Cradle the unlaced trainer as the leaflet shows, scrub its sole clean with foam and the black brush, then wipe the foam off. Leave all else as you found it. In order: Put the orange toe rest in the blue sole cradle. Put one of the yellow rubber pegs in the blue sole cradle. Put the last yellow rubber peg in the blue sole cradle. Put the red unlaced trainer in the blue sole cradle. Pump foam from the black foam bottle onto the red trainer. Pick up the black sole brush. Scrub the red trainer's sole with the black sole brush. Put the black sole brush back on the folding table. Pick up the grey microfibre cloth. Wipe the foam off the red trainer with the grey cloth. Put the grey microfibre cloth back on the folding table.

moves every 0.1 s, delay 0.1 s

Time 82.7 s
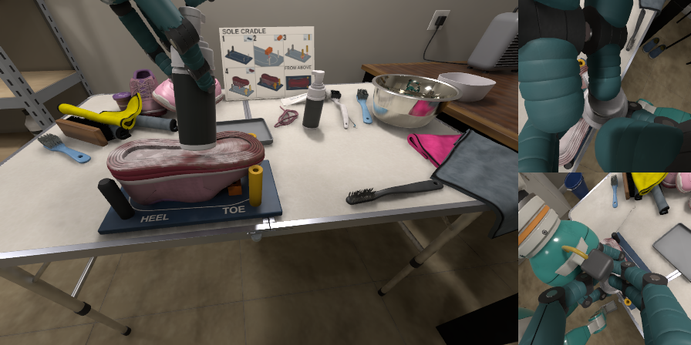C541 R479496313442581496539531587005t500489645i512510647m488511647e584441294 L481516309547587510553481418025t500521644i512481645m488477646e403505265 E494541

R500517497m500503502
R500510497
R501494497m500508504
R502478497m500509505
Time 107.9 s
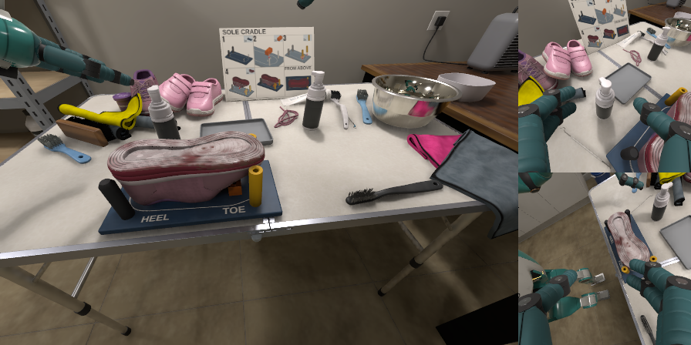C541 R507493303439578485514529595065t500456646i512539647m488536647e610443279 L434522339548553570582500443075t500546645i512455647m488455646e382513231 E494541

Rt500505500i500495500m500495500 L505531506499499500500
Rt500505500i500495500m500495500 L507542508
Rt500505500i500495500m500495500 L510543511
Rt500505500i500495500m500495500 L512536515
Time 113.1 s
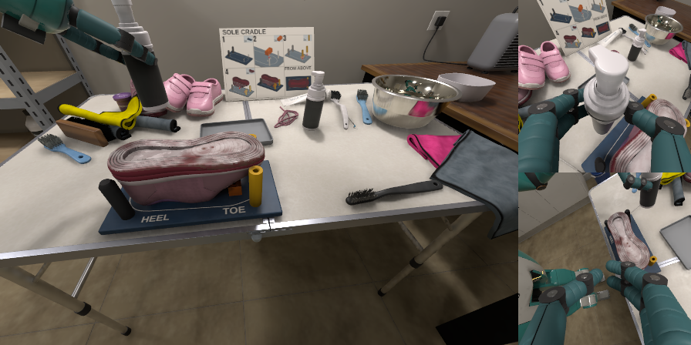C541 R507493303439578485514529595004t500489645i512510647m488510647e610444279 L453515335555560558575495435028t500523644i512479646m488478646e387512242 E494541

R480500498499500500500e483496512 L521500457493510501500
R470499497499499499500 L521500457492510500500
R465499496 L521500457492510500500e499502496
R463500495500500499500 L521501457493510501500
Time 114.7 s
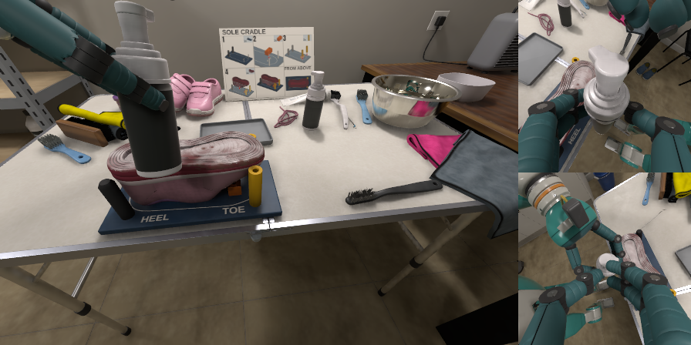C541 R478493300441579483514531594004t500489645i512510647m488510647e585442294 L471516296565571525553480417027t500523644i512479645m488478646e384511239 E494541

R484510498 L500499500
R495518499
R500522498 Lt500479492i500516495m500517494
R501522498m500505502
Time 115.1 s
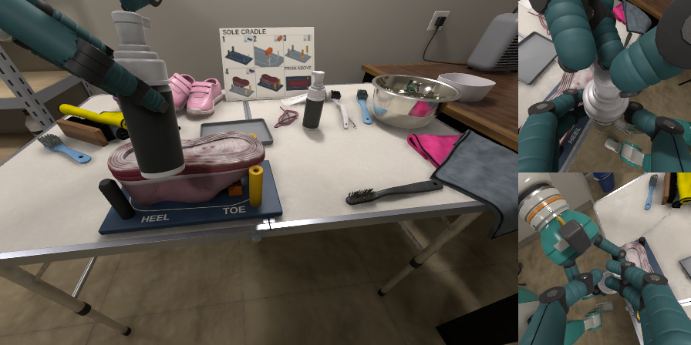C541 R470497300441579484514530594002t500489645i512510647m488506645e578443296 L471516296565572525553480417027t500523644i512479645m488478646e384511239 E494541

R501516497m500508504
R501508497m500511506
R502491498m500513507
R502477499m500515508
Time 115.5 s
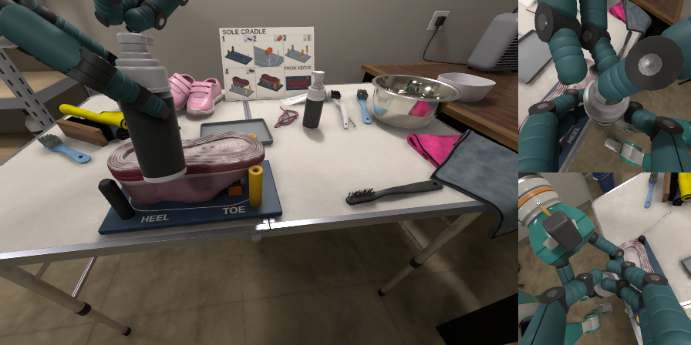C541 R470501300440579484514530594000t500489645i512510647m488502642e578445297 L471517295565572524553480417027t500522645i512480646m488478646e384511238 E494541

R501482499m500514507
Rm500511505
hold
Rm500505501
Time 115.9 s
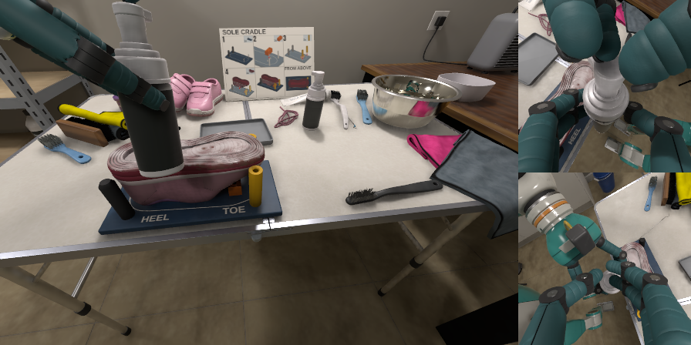C541 R470494300441579484514530594006t500489645i512510647m488514649e578442296 L471516296566571525553480417026t500522644i512479646m488478646e384511239 E494541

R502500500m500503500 L500499500
R511497501m500502500
R522493502m500501500e519495493
R535488504m500496498e530493488
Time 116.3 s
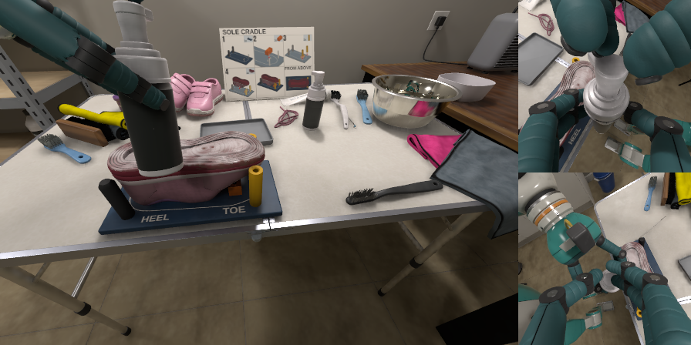C541 R472493300441579483514530594007t500489645i512510647m488516649e580442296 L471516296566571525553480417026t500522644i512480646m488478646e384511239 E494541

R545487505500500499500m500494498 L499500501
R549495505501499498500 L495500509502499500500
R548504506502497496500m500497499 L490500520504497500500
R545516506503495494500 L484500532505495499500
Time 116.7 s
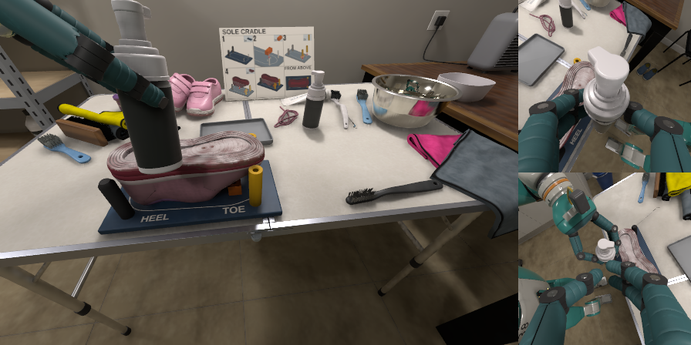C541 R490489302442580484514529595005t500489645i512510647m488512647e595440289 L470515298565571526553481417026t500522644i512480646m488478645e383511239 E494541

R542524506504494492500e521503487 L479499542506493499500
R541528506504493491500e516502489 L478499546507492499500
R540529506504493491500 L478500546508492499500
R540530506505494491500 L478501545508493499500e507503506
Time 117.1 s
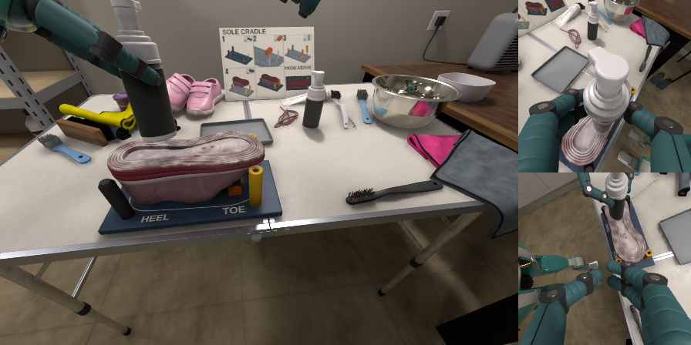C541 R510498304452586484508522597004t500489645i512510647m488511647e606442283 L462515315564567538561488421026t500522644i512480646m488478645e384510240 E494541

R540530506505494491500 L478500545508493498500
R540528506505494491500 L478499546508492498500
R541529506504494491500 L478501545508492499500
R541529506504494491500 L479507543507492499500
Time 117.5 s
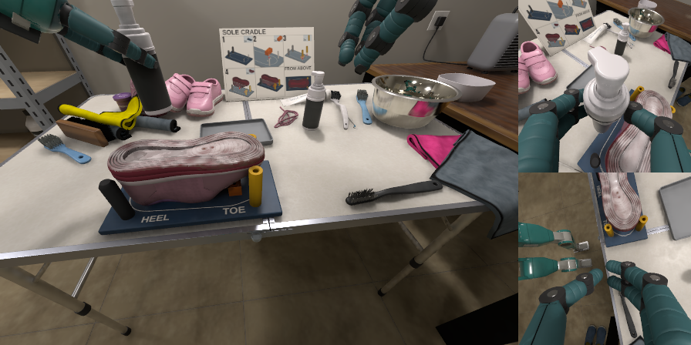C541 R528512307466593487501515599004t500489645i512510647m488511647e612444278 L453515336560560553569495427026t500522644i512480646m488478645e387511244 E494541

R540529506505494491500e511503490 L481517539507493499500
R540529506505494491500e509502491 L488532525505495500500
R540529506505493492500 L496545510502498500500
R541529506505493492500 L499551502e513519490
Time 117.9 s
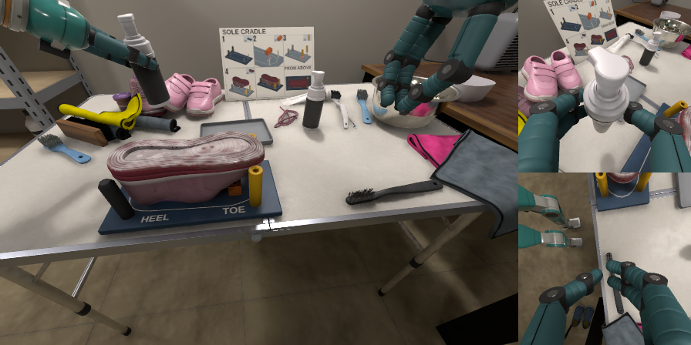C541 R547525309479597490493508599004t500489645i512510647m488511647e617446273 L445522353556554563575500434026t500522644i512480646m488478645e391513247 E494541

R540529506505494491500 L500549499e513518490
R540529505505494491500 L501537499e510513493
R539528505505494492500 L500525499
R532523504504496493500 L500517499
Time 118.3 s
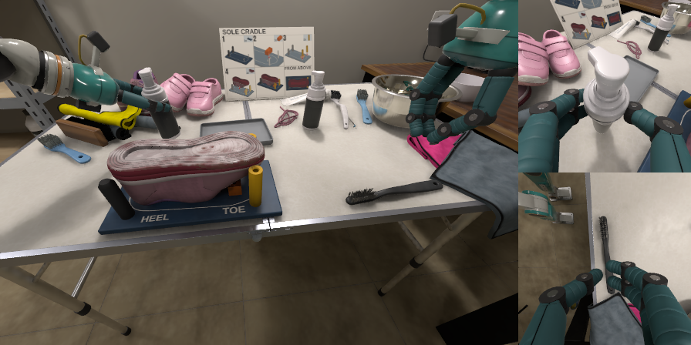C541 R565538312492600496484503599004t500489645i512510647m488511647e621449269 L444542354556553564575500434026t500522644i512480646m488478645e396520243 E494541

R522516503503497495500 L500512499
R511508502501498497500 L500506500
hold
R500500500
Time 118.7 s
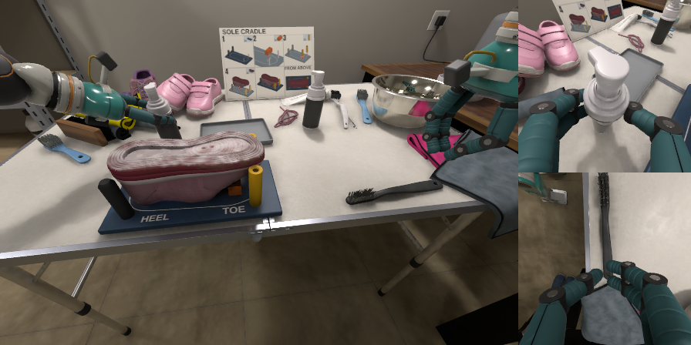C541 R576545314500600500479500598004t500489645i512510647m488511647e622451268 L444548354555553564575500434026t500522644i512480646m488478645e398521243 E494541

hold
hold
L500501500
L500504499
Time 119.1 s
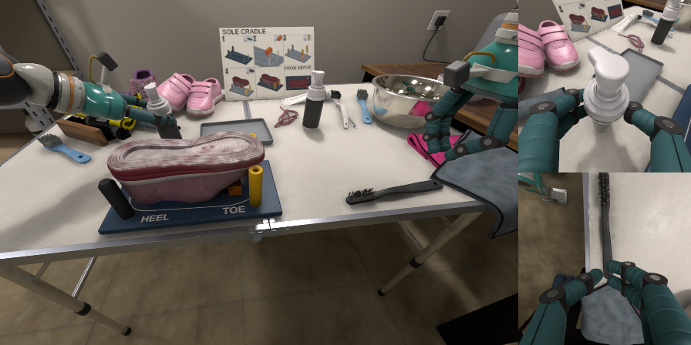C541 R576545314500600500479500598004t500489645i512510647m488511647e622451268 L445548354555553564575500434026t500522644i512480646m488478645e398521243 E494541

L500505499
L500505499
L500500500
hold
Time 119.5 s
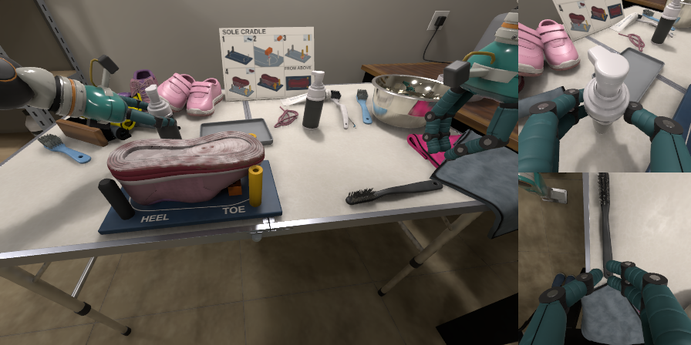C541 R576545314500600500479500598004t500489645i512510647m488511647e622451268 L445549354555553564575501434026t500522644i512480646m488478645e398521243 E494541

hold
hold
hold
hold
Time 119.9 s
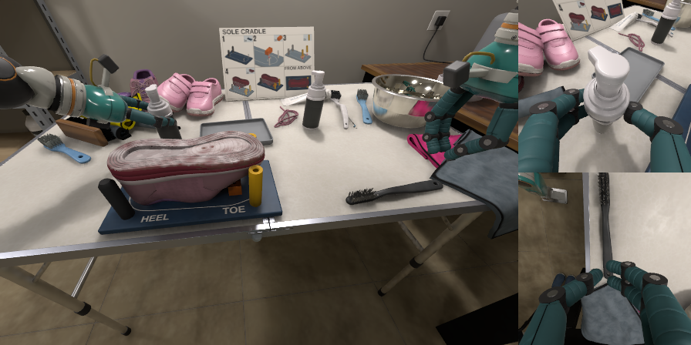C541 R576545314500600500479500598004t500489645i512510647m488511647e622451268 L445549354555553564575500434026t500522644i512480646m488478645e398521243 E494541

Rt500498501i500502501m500501501
Rt500486505i500515504m500514504
Rt500465506i500534505m500534505
Rt500448501i500546503m500546503
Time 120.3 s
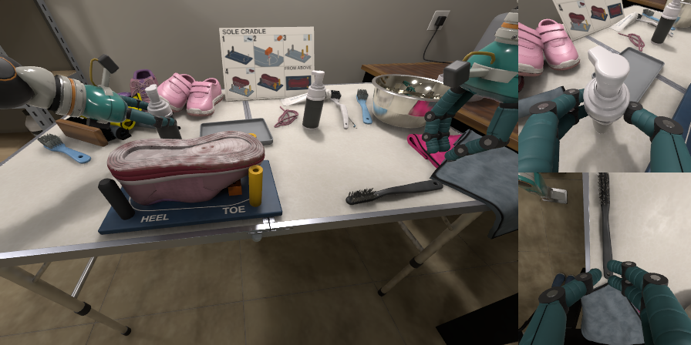C541 R576545314500600500479500598012t500485647i512514648m488514648e622451268 L445549354555553564575500434026t500522644i512480646m488478645e398521243 E494541

Rt500454496i500549496m500547496
Rm500533494
Rt500485496
Rt500492497
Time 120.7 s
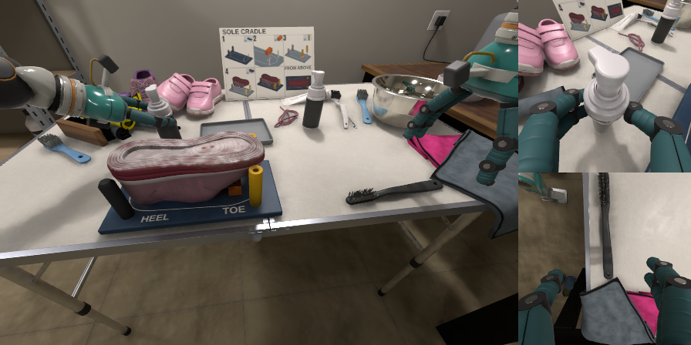C541 R576545314500600500479500598119t500431648i512568649m488567649e622451268 L445549354555553564575500434026t500522644i512480646m488478645e398521243 E494541

hold
Rt500506499i500495499m500494499 Lt500487496i500509498m500510498
Rt500513500i500489499m500489499 Lt500498500i500502500m500502500
Rt500513500i500489499m500490499 Lt500501500i500499500m500499500
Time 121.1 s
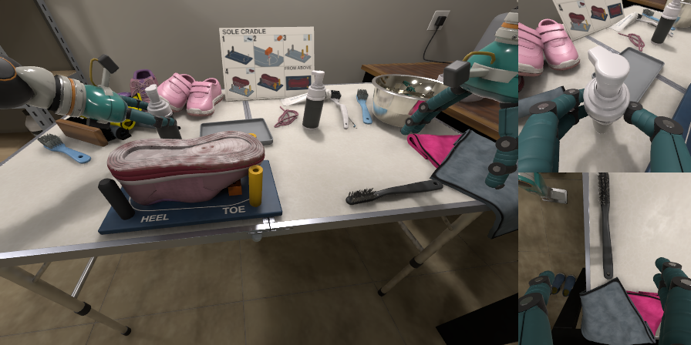C541 R576545314500600500479500598126t500426645i512572647m488571647e622451268 L445549354555553564575500434026t500522644i512480646m488478645e398521243 E494541

Rt500510500i500489500m500489500 Lt500502500i500498500m500498500
Rt500507500i500488500m500488500 L500500500t500502499i500497499m500497499
Rt500505500i500487500m500488500 Lt500505500i500493500m500494500
Rt500505500i500488500m500488500 Lt500516500i500482500m500484500
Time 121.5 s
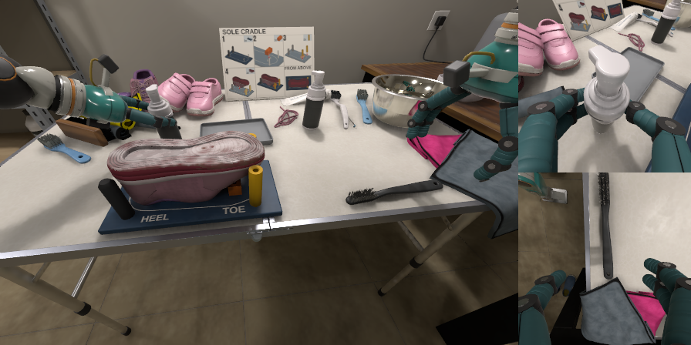C541 R576545314500600500479500598098t500441646i512556647m488556647e622451268 L445549354555553564575500434033t500526645i512477646m488475646e398521243 E494541

Rt500506500i500488494m500488495 Lt500515500m500485501
Rt500507500i500488490m500488491 Lt500510500i500490500m500491501
Rt500509500i500487486m500487485
Rt500509496i500489489m500489488
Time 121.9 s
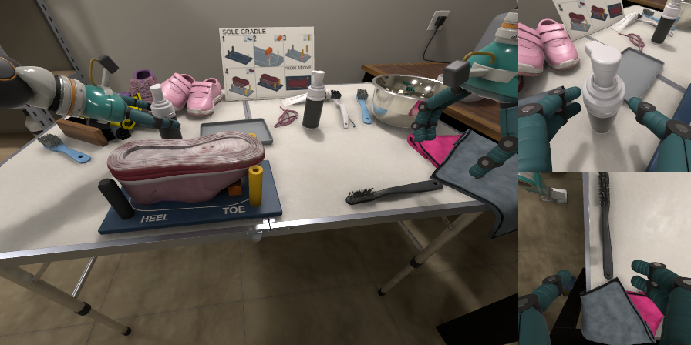C541 R576545314500600500479500598074t500448646i512539641m488540642e622451268 L445549354555553564575500434063t500540645i512461646m488461646e398521243 E494541

Rt500510492i500490494m500490493
Rt500509489i500498498m500497498
Rt500512488i500496500m500496500
Rt500510491m500497500
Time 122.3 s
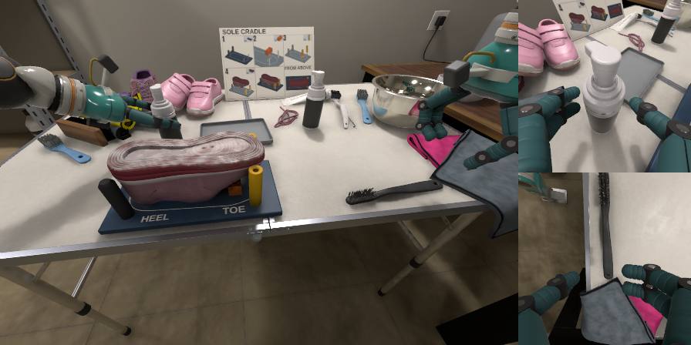C541 R576545314500600500479500598049t500461638i512527631m488527631e622451268 L445549354555553564575500434064t500541645i512461646m488460647e398521243 E494541

Rt500508495
Rt500502501m500499500
Rt500499503i500496499m500496499
Rt500503500i500500499m500499500
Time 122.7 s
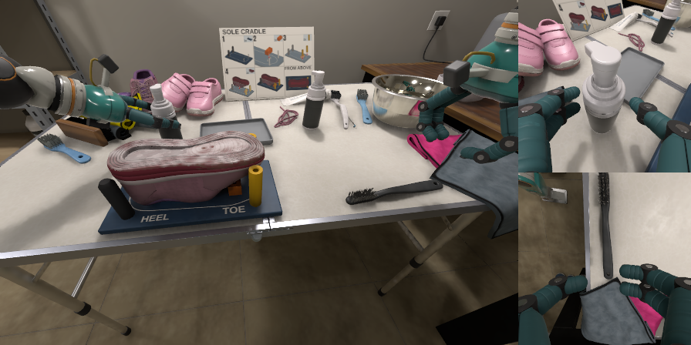C541 R576545314500600500479500598036t500472630i512525631m488525631e622451268 L445549354555553564575500434064t500541645i512461646m488460647e398521243 E494541

Ri500501500
Rt500503498m500501500
Rm500501500
hold
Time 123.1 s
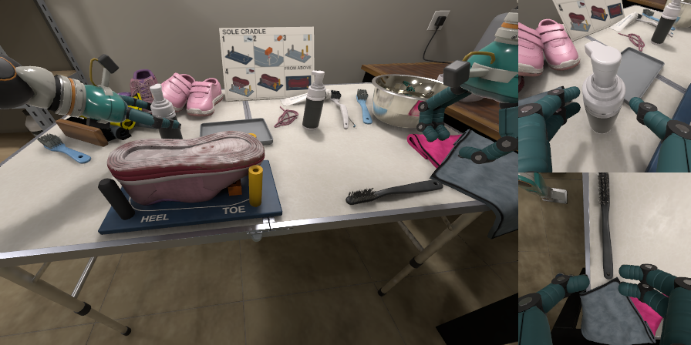C541 R576545314500600500479500598033t500474630i512525631m488524630e622451268 L445549354555553564575500434064t500541645i512461646m488460647e398521243 E494541

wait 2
L500499500
L498498498
L495495492
L491490486
L487482482
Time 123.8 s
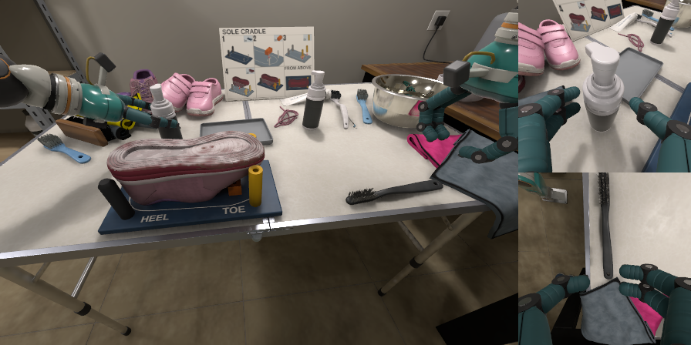C541 R576545314500600500479500598033t500474630i512525631m488524630e622451268 L444548352555553564575500434064t500541645i512461646m488460647e396521241 E494541

L486472480
L488460483
L494452488e483486497
L502451494499501498500e489486506
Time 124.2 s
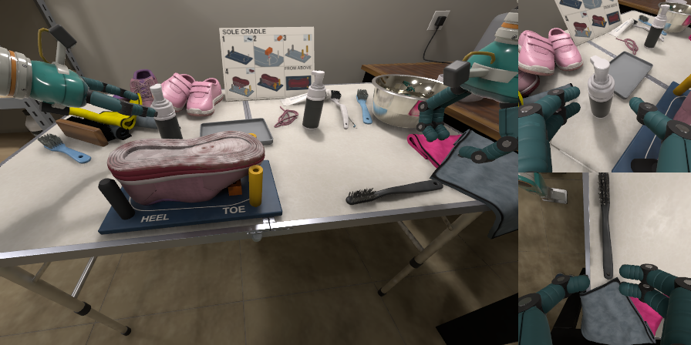C541 R576545314500600500479500598033t500474630i512525631m488524630e622451268 L438536344555553564576501434064t500541645i512461646m488460647e388517235 E494541

L508458498497504494500e495487513
L510469501494508486500
L512478503491512480500
L516482504490513478500
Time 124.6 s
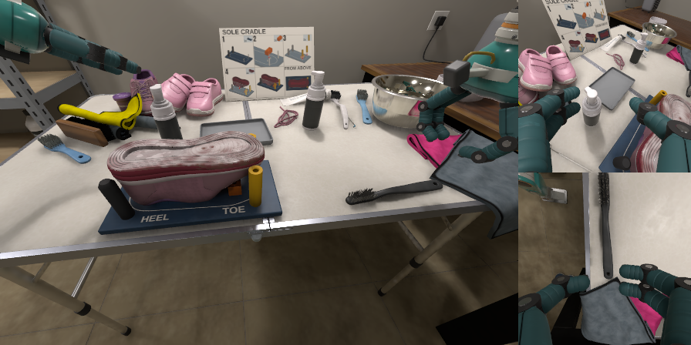C541 R576545314500600500479500598033t500474630i512525631m488524630e622451268 L441517342564550558571489430064t500541645i512461646m488460647e385512239 E494541

L519483505491513478500
L520485505491513478500
L521485505490512478500
L522485505490512478500
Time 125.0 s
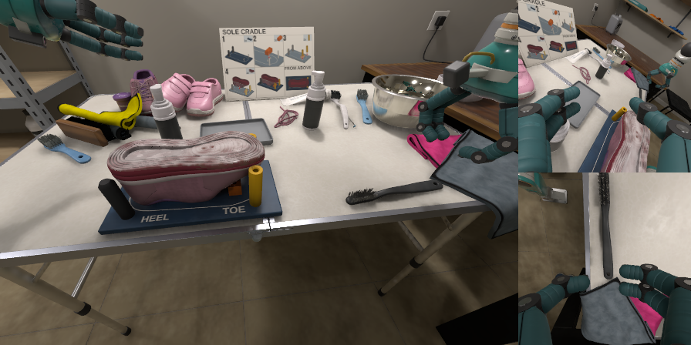C541 R576545314500600500479500598033t500474630i512525631m488524630e622451268 L449510343588532536547458422064t500541645i512461646m488460647e393511250 E494541

L520486505492512480500
L515490504494509485500
L510494502495506490500
L505497500
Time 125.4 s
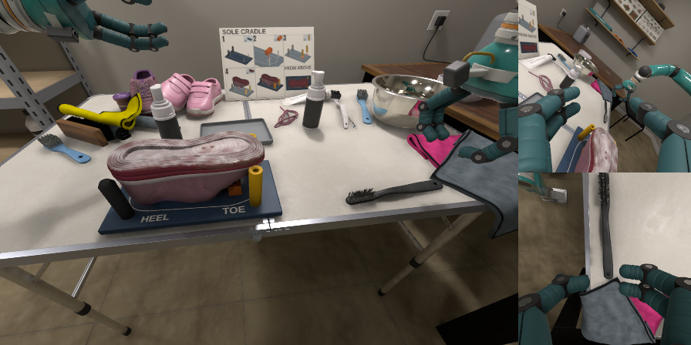C541 R576545314500600500479500598033t500474630i512525631m488524630e622451268 L457503345598508517518438423064t500541645i512461646m488460647e403510261 E494541

hold
hold
hold
hold
R499510501
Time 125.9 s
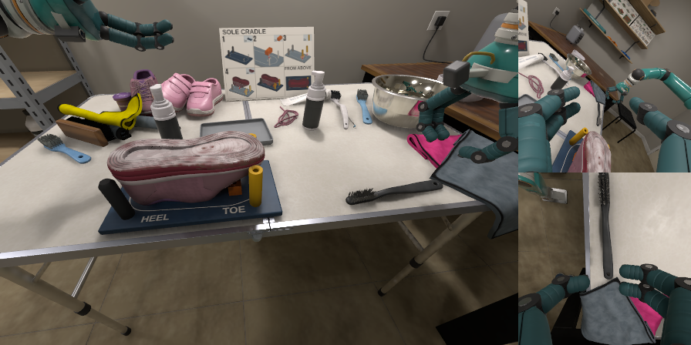C541 R576545314500600500479500598033t500474630i512525631m488524630e622451268 L459502345599504514514436425064t500541645i512461646m488460647e405509262 E494541

R497521501
R496532502
R495539503
R496538502
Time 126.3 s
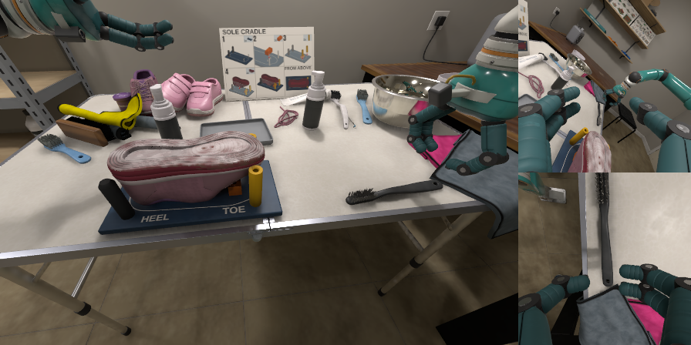C541 R575554314500600500479501598033t500474630i512525631m488524630e620456271 L459502345599505514514436425064t500541645i512461646m488460647e405509262 E494541

R498532501 L500500500500500499500
R499523500
R500516499 L500500500
R500508500
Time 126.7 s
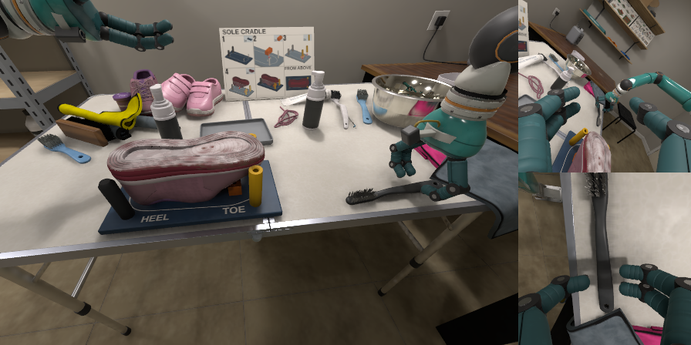C541 R573568315500600499479501598033t500474630i512525631m488524630e617465275 L459502345599504514514436425064t500541645i512461646m488460647e405509262 E494541

hold
hold
hold
R500501500
R500503500
